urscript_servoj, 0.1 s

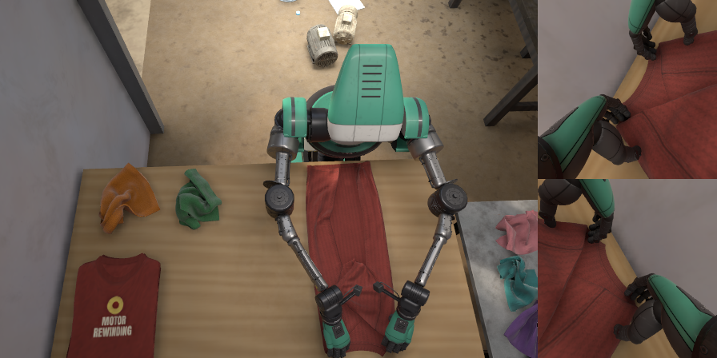R joints 109 12 -87 43 78 -55 3, 791 -80 826, 7 -13 -99, 89 45 1, 56, tips 15 12 124, 21 82 125, 4 83 125, -13 83 121, -28 86 109. L joints 107 19 -84 53 72 -58 10, 776 105 819, 5 12 -99, -91 41 1, 57, tips 15 -11 124, 21 -82 125, 4 -83 125, -13 -83 122, -28 -86 109. Torso joints 108. Base. Camera 820 -292 2176, -40 0 -92, 0 100 0
servoj([1.9049, 0.2166, -1.5241, 0.7421, 1.3589, -0.9653, 0.0593]) # right
rq_move(106) # right
set_thumb([0.015, 0.012, 0.124]) # right
set_index([0.021, 0.082, 0.125]) # right
set_middle([0.004, 0.083, 0.125]) # right
set_ring([-0.013, 0.083, 0.121]) # right
set_little([-0.028, 0.086, 0.109]) # right
servoj([1.8630, 0.3402, -1.4633, 0.9198, 1.2521, -1.0161, 0.1725]) # left
rq_move(104) # left
set_thumb([0.015, -0.011, 0.124]) # left
set_index([0.021, -0.082, 0.125]) # left
set_middle([0.004, -0.083, 0.125]) # left
set_ring([-0.013, -0.083, 0.122]) # left
set_little([-0.028, -0.086, 0.109]) # left
set_torso([0.108])
set_base([0.000, 0.000, 0.0000])

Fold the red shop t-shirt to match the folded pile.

servoj([1.8985, 0.2146, -1.5242, 0.7375, 1.3568, -0.9596, 0.0572]) # right
set_index([0.021, 0.083, 0.125]) # right
set_middle([0.004, 0.082, 0.125]) # right
servoj([1.8556, 0.3405, -1.4634, 0.9163, 1.2498, -1.0086, 0.1697]) # left
set_ring([-0.012, -0.083, 0.122]) # left
set_little([-0.028, -0.085, 0.109]) # left
